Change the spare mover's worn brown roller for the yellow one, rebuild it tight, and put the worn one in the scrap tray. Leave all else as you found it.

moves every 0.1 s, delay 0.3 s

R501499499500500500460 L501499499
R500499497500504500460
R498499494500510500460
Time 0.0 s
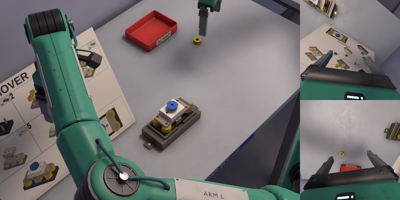C549 R538732524499600500458500409110e621692563 L444712428500600500458500409110e480668343

R496500489500518500460
R494500484500526500474
R492500480501534500500
R491501477501541500500e479491497
R490501476500544500500e479488496
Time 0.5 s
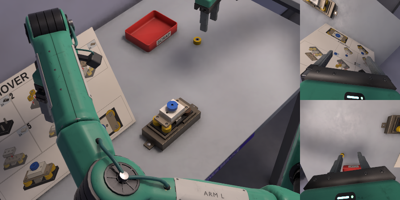C549 R537733521500600500440500420044e619692563 L444712428500600500458500409110e480668343

R490501475500546500500e477489495
R490501475500546500500e478490495
R490501475500546500500e477488493
R489501475500546501500
R489502475500546501500
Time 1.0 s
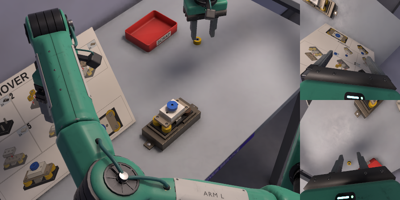C549 R532734509500600501401500488044e609687561 L444712428500600500458500409110e480668343

R490502475500546500500
R490501475500546500500e476486489
R490501475500546500500e477485488
R490501475500547500500e477486487
R490502475500547500500e477487486
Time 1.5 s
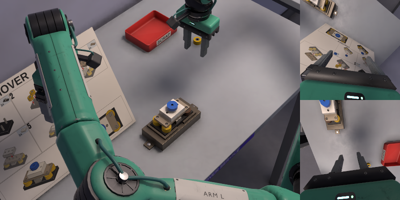C549 R525735495500600500428500569044e596681556 L444712428500600500458500409110e480668343

R490502475501546501500
R490502475501546501500
R490502475500546500500 L501499499
R490502476500546500500e479485481
R490502476500546500500e480483479
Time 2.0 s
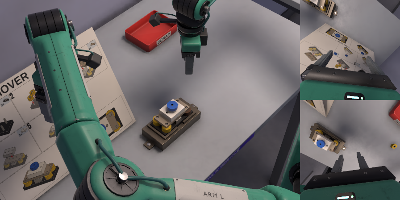C549 R519736482500600501508499600044e584672549 L444712428500600500458500409110e480668343

R490502475500546500500
R490502475500546501500
R490503477501544501500
R491503479501542500500
R493503481500536500500
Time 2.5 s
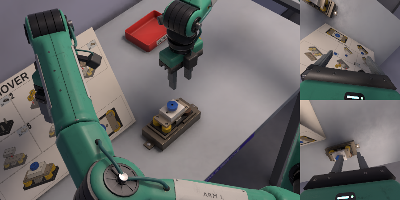C549 R513738468500600500582500557044e573664538 L444712428500600500458500409110e480668343

R494503485500529500500e488491483
R496503489500521500500e492493487
R498502493500513500500e494497492
R500502497500506501500
R501500499500502501500
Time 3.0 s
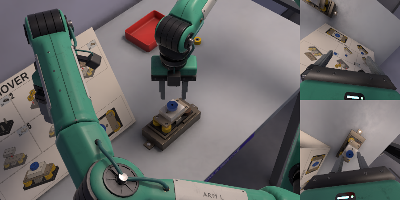C549 R508740458500600501600500493044e564657526 L444712428500600500458500409110e480668343

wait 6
R502499500
hold
hold
R501499500500501500500
R501500500500505500500
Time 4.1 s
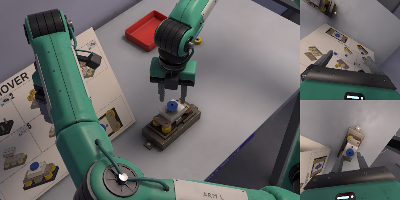C549 R508741456500600500599500484044e563656524 L444712428500600500458500409110e480668343

R501502500500509500500
R502505500500513500500
R502508500500516501500
R502512500500512501500
R501514500499507500500
R501513501
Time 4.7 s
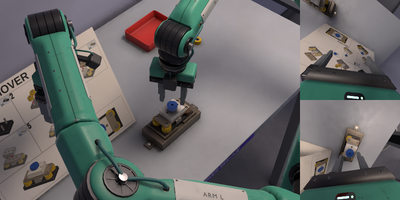C549 R508742456500600500596500472044e563655523 L444712428500600500458500409110e480668343

R501508500
R502504499
hold
R501499500
R501499501500500500460
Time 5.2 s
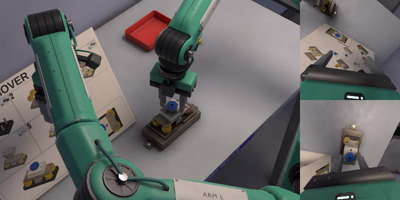C549 R508749456500600499591500460044e561656523 L444712428500600500458500409110e480668343

R501499500500500500460
R501499500500500501465
hold
hold
hold
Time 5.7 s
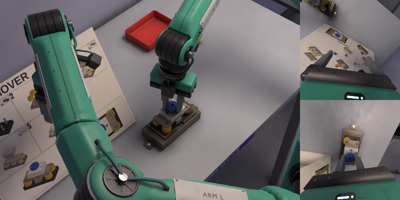C549 R508749457500600500591500460028e561657523 L444712428500600500458500409110e480668343

R501499500500478500500
R501499500500456500500
R501499499500449500500
R501499499500449501500e496516508
R501499499500449501500
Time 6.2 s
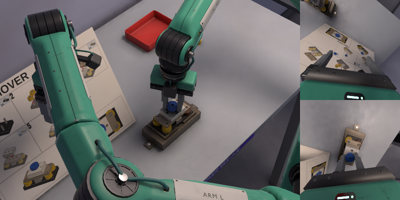C549 R508749457499600500598501481028e561658524 L444712428500600500458500409110e480668343

R501499499499449501500
R501499499499448501500
R501499499499448501500e498515507
R501499499499449500500
R502498499499449500500
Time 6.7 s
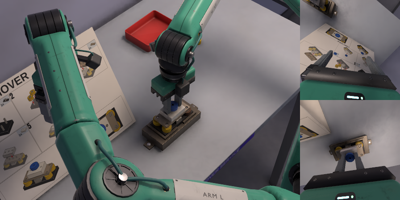C549 R508749457500600501570500571028e559667528 L444712428500600500458500409110e480668343

R502498499499449500500
R502498499499448500500e498514505
R502498499499449500500
R502498499499449500500
R502498499499449500500e499511504
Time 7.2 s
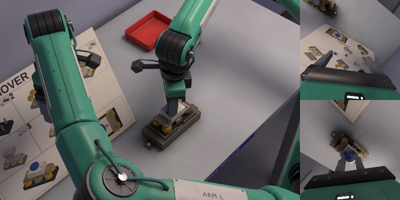C549 R508749457499600501480499598028e558674532 L444712428500600500458500409110e480668343

R502498499499448500500
R502498499500448500500
R502498499500449500500
R501498499499449500500e499511503
R501498499499449500500
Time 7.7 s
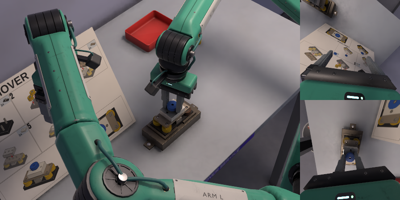C549 R508749457499600500407499537028e557680534 L444712428500600500458500409110e480668343

R501498499500449500500
R501498499500448500500e498508501
R501498499500448500500
R501498499500449501500
R501498499499449501500
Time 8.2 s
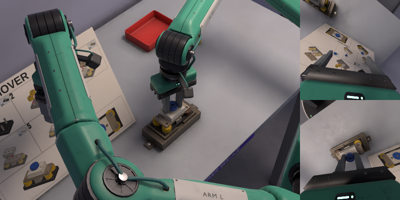C549 R508749456499600500417500444028e557686535 L444712428500600500458500409110e480668343

R501498499499449500500e500507502
R501498499499449500500
R501498499500448501500
R502498499500448501500
R501498499499453500500e499505500
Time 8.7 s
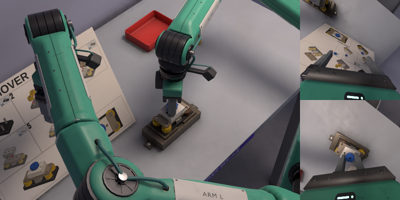C549 R508749457500600500491500400028e556690535 L444712428500600500458500409110e480668343

R501498499499471500500
hold
R502498499500498500500
hold
hold
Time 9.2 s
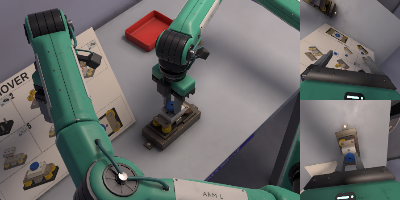C549 R508749457499600500569501428028e556693536 L444712428500600500458500409110e480668343

R502498499500501500510
R502498499500501500509
R501498499
hold
R501500500499504500500
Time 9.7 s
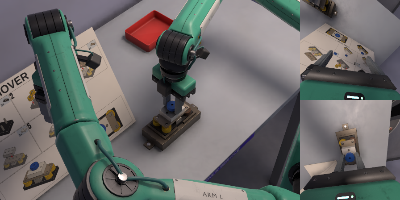C549 R508749456499600500570501428038e556693536 L444712428500600500458500409110e480668343

R501500500499523500500
R501499500500544499500
R502499500500553499500
R501499500500554500500e501492499
R501499500500554500500
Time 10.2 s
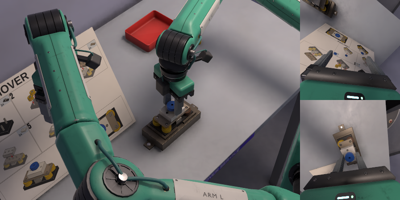C549 R508749456499600500550500413037e556693536 L444712428500600500458500409110e480668343

R501499500500554500500
R501499500500555500500e501493499
R501499500500555500500
R501499500500554500500e501491498
R501499500500554500500
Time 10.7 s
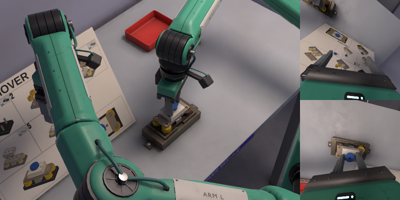C549 R508749456499600500451500413037e556689535 L444712428500600500458500409110e480668343

R501499500499554500500
R501500500499554500500e501491498
R502499500500555500500
R502499499500555500500
R501499499500554500500e501491497
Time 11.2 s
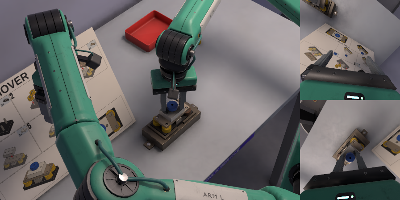C549 R508749456499600500401499488037e557684535 L444712428500600500458500409110e480668343

R501499500500554500500
R501499500500554500500
R501499500500554500500e501488495
R501500500500555500500
R501499500500555500500
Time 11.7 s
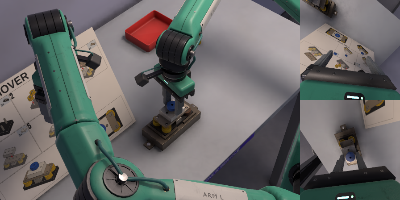C549 R508749456499600500448500586037e558678533 L444712428500600500458500409110e480668343

R501499500500554500500e501487495
R501499500500554500500
R501499500500554500500
R501499500500554500500e502486492
R501499500500555500500
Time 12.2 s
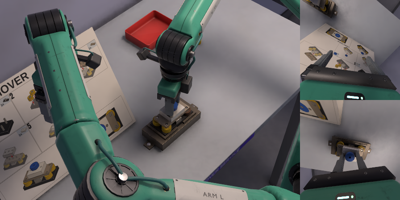C549 R508749456499600500548500588037e559670530 L444712428500600500458500409110e480668343

R501499500500551500500
R501499500500531500500
R501499500500510500500
hold
hold
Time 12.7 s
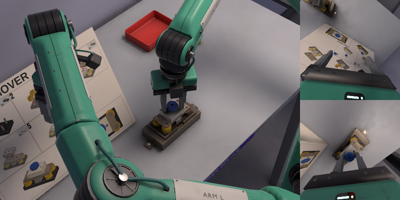C549 R508749456499600500600501510037e560662526 L444712428500600500458500409110e480669343

R501499500500500500463
hold
hold
hold
R502499500500487500500
R502499500500465500500e498510506
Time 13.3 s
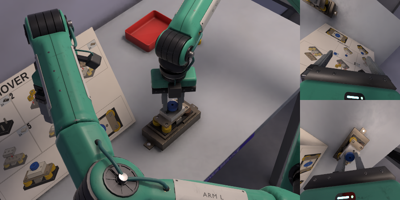C549 R508749456499600500600501506028e560661526 L444712428500600500458500409110e480668343

R502499500500451500500
R502499500500446500500
R502499500500445500500
R501499499499446500500e497516507
R501499499499446500500
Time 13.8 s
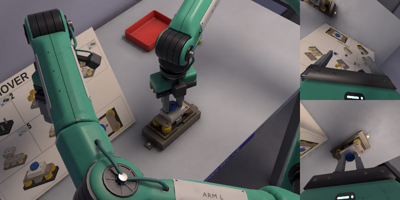C549 R508749456499600500587500549028e560665528 L444712428500600500458500409110e480668343

R501499499500445501500
R501499499499445501500
R501499499499445500500e498514505
R501499499499446500500
R501499499499446501500
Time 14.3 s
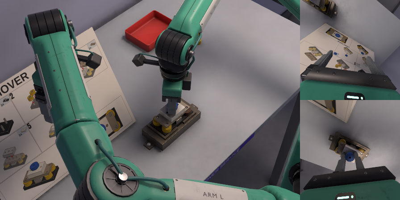C549 R508749457500600501502499600028e558673531 L444712428500600500458500409110e480668343

R501499499499445500500e498513503
R501499499500445500500
R501499498500446500500
R501499499499446500500e498512503
R502499499499446500500
